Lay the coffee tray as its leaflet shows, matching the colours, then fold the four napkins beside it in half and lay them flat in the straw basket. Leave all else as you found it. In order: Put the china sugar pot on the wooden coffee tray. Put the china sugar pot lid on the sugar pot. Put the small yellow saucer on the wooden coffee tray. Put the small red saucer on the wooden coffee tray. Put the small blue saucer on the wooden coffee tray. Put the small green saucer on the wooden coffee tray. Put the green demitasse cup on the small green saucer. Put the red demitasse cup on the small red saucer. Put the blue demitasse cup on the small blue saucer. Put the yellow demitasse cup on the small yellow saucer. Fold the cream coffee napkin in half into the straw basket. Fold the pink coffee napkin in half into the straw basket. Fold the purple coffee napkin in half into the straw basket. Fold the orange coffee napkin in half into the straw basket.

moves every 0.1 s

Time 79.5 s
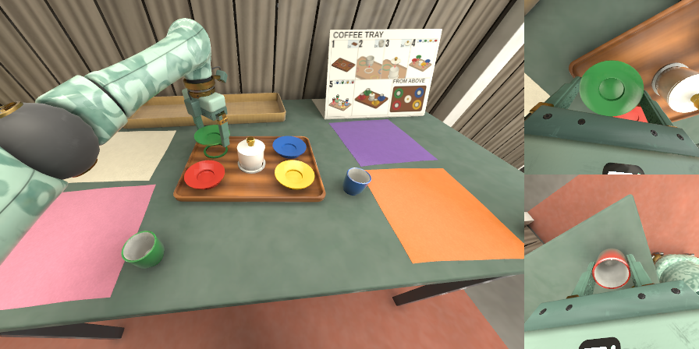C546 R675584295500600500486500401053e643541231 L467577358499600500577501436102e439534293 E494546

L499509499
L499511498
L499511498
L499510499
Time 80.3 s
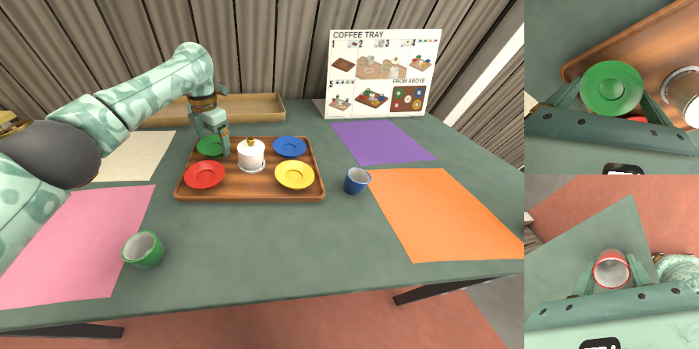C546 R675584295500600500486500401053e643541231 L466585358499600500577501436102e436539293 E494546

hold
hold
L500500499500500500510
hold
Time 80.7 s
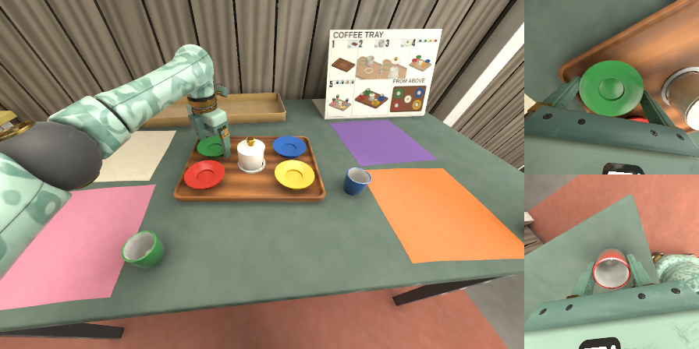C546 R675584295500600500486500401053e643541231 L466586358499600500577500436110e436539293 E494546

hold
hold
L500488500
L499476500
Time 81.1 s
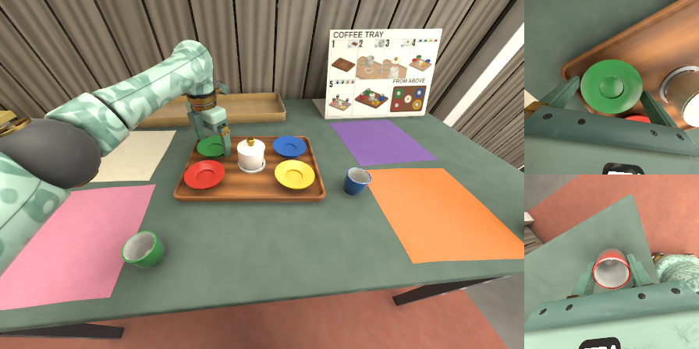C546 R675584295500600500485500401053e643541231 L466583358500600500577500436110e436538293 E494546

L499467497
L499463493
L495467481500498500500
L491477468500497500495
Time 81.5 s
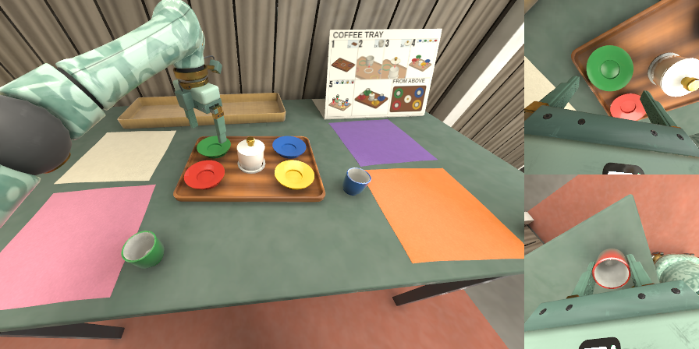C546 R675584296500600500486500401053e643541231 L465569352499600501578501438108e432531292 E494546

L488489459500497500500
L488497454500496500500
L488500452499496500500
L488500453498496500495
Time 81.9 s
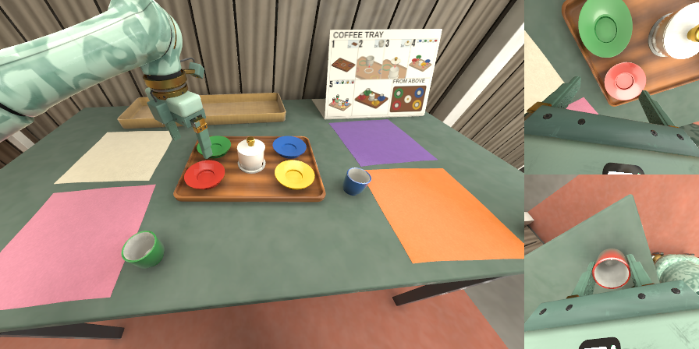C546 R675584295500600500485500401053e643541231 L460567335499600502581502441105e411528284 E494546

L488500453498496499500
L487501453499497499495
L487501453499497500500
L488501453498496500495
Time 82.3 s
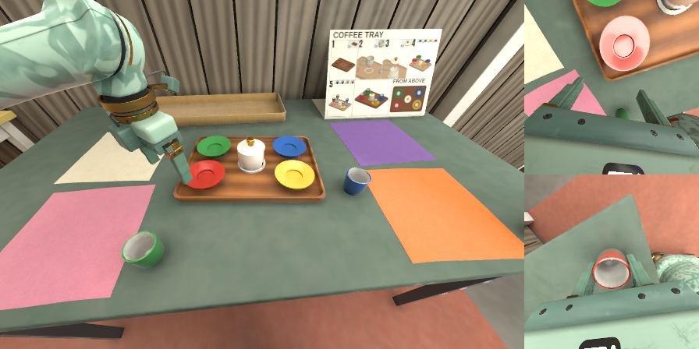C546 R675584295500600500485500401053e643541231 L455567314500600502584501446095e396526274 E494546

L490501453498496500500
L491503453499496500500
L494504457
L496505461499499500500
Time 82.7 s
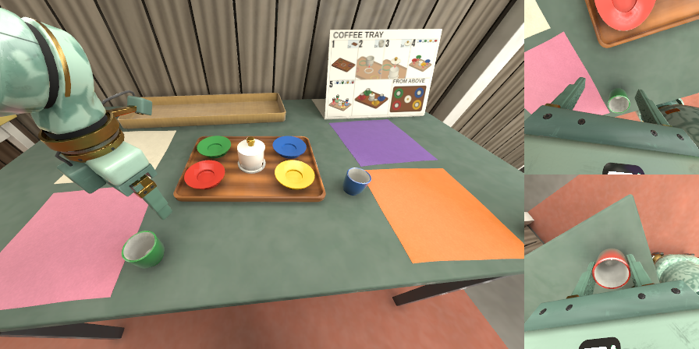C546 R675584296500600500485500401053e643541231 L451569293500600502587501450090e386524264 E494546

L499506466
L500507471498500500497
L501506477499500500497
L501504482
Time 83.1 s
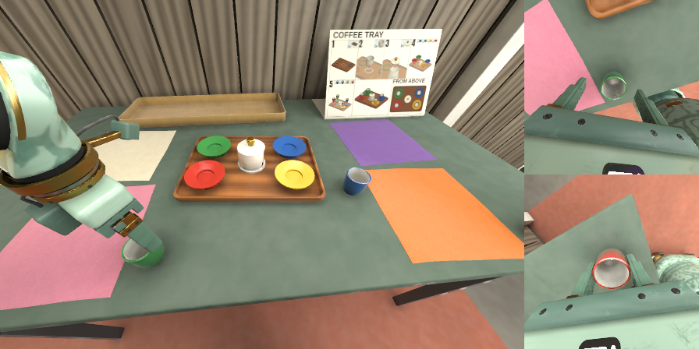C546 R675584295500600500486500401053e643541231 L451571282500600501587501451087e383524260 E494546

L501502490e498504499
hold
L500500499
L500500499499500500500
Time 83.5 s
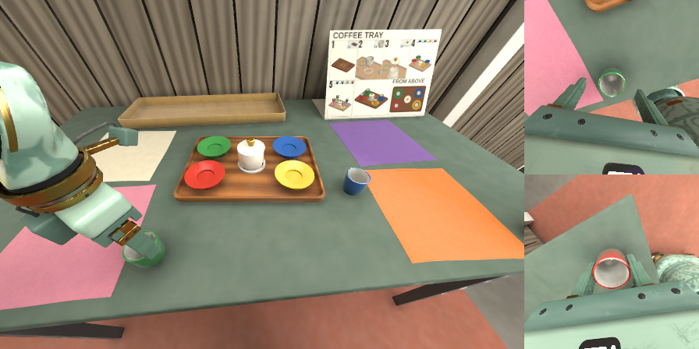C546 R675585296500600500485500401053e643541231 L451572280500600501587501451087e382525260 E494546

hold
hold
L500506499
L501513499500500500495
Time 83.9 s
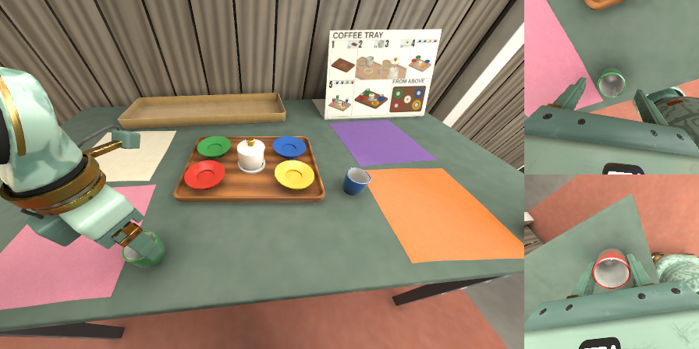C546 R675585296500600500486500401053e643541231 L451574279500600500587500451084e382526260 E494546

L501517499
L500519499500500499495
L500519500
L500516500
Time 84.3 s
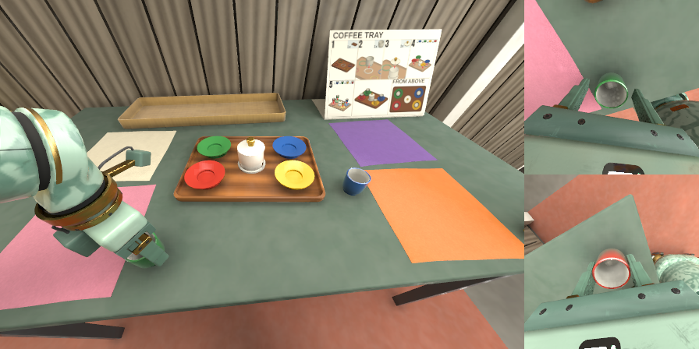C546 R675585296500600500485500401053e643541231 L451583279500600500587500451077e382531261 E494546

L500513499
L500510499
hold
L500501500
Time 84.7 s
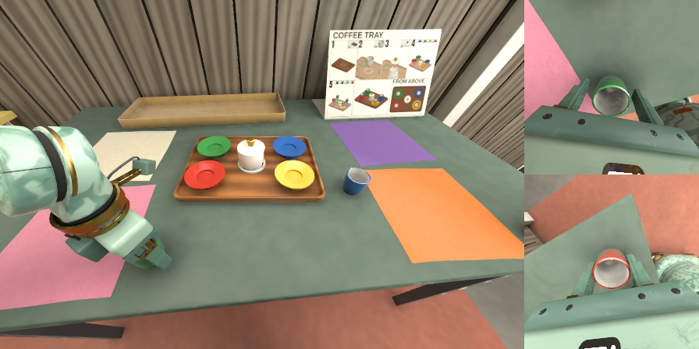C546 R675585296500600500486500401053e643541231 L451586279500600500587500451077e382534261 E494546

hold
hold
L500499499500500500495
hold
L500499500500500500495
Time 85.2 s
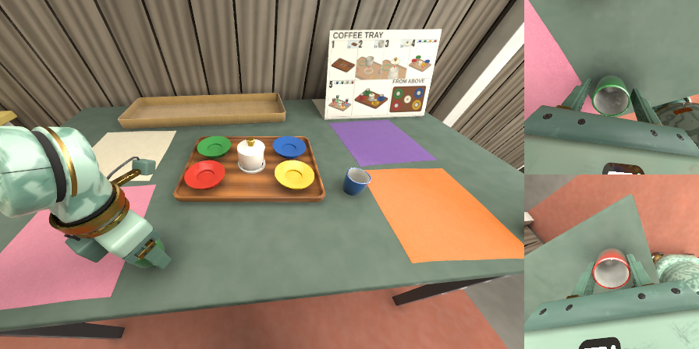C546 R675585296500600500486500401053e643541231 L451586279500600500587500451067e382534261 E494546

hold
L500500500501500500495
hold
L500499499500500500495
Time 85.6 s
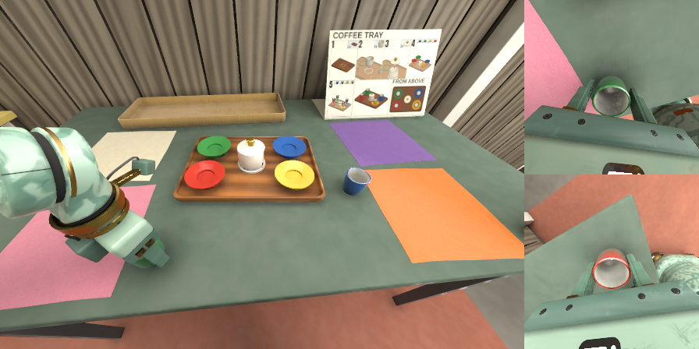C546 R675585296500600500486500401053e643541231 L451586279500600500587500451057e382534261 E494546

hold
L500500500500500500495
hold
L500500499500500500495
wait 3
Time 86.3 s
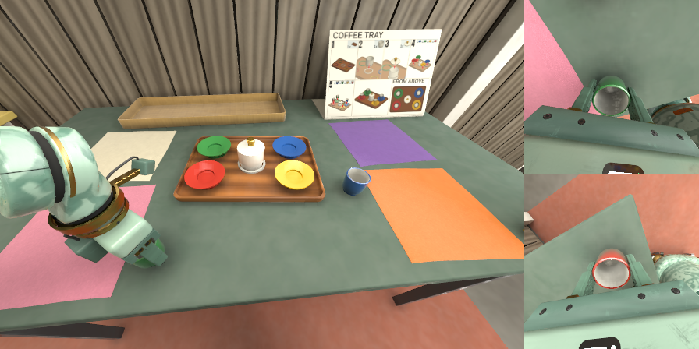C546 R675585296500600500486500401053e643541231 L451586279500600500587500451053e382534261 E494546

L500489500
L500477500
L501468503
L502464510
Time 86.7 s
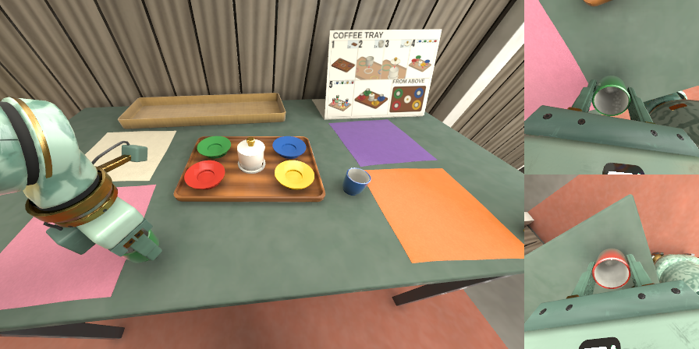C546 R675585296500600500486500401053e643541231 L451579280501600500587500451053e382528260 E494546

L505469522500501501500
L507478534500503501500
L508489542500504500500
L509496545500503500500e519506523
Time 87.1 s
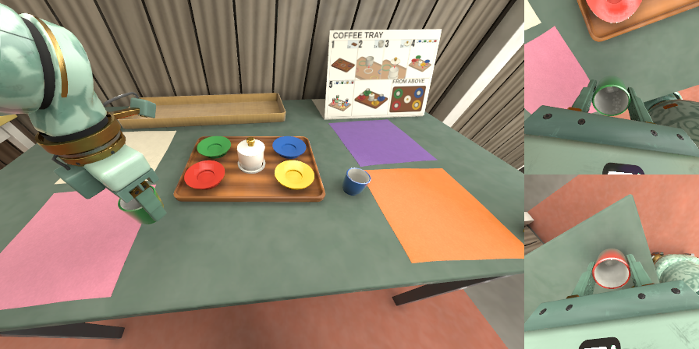C546 R675585296500600500486500401053e643541231 L454568291500600500586500448053e388523266 E494546

L510499546501503500500
L510499546501503500500
L509499546501503500500
L509500546502503500500
